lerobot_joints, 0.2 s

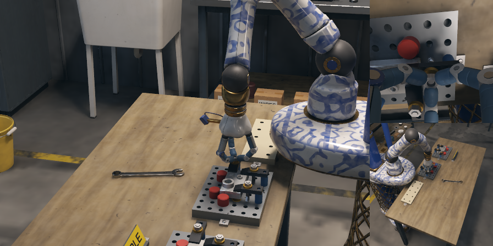R joints 7 37 53 135 -58 35 -144, 307 200 78, 0 -1 -100, -57 -82 1, 12, tips 0 -15 132, 12 7 132, -12 7 132. Torso joints 589. Base. Camera 10 1704 944, 25 -86 -44, -96 -27 -2
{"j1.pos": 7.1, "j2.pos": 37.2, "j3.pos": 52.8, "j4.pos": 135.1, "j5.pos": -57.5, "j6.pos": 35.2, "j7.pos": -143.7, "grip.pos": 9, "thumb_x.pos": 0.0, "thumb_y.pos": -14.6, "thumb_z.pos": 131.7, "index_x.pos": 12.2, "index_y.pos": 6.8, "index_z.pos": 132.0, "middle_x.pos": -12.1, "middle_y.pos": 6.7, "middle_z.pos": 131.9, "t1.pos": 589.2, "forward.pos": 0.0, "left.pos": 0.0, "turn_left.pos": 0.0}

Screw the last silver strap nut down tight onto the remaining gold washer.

{"j1.pos": 3.7, "j2.pos": 34.9, "j3.pos": 48.9, "j4.pos": 135.0, "j5.pos": -54.2, "j6.pos": 33.1, "j7.pos": -128.2, "grip.pos": 0, "thumb_x.pos": 0.0, "thumb_y.pos": -3.5, "thumb_z.pos": 123.9, "index_x.pos": -3.4, "index_y.pos": -2.1, "index_z.pos": 118.5, "middle_x.pos": 2.9, "middle_y.pos": -1.6, "middle_z.pos": 119.3, "t1.pos": 589.3, "forward.pos": 0.0, "left.pos": 0.1, "turn_left.pos": 0.0}
